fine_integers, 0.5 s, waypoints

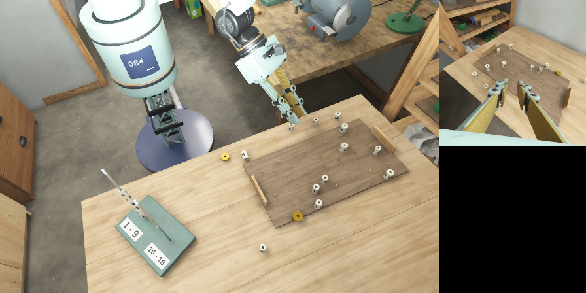R 613 408 134, 59 31 -74, 48 -87 2, 28. Camera 1100 46 805, -57 12 -81, 36 93 -12
61292,40845,13360,-26972,-7091,-10483,2755

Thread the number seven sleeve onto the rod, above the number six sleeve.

59114,50246,9760,-25366,-9770,-9717,2755
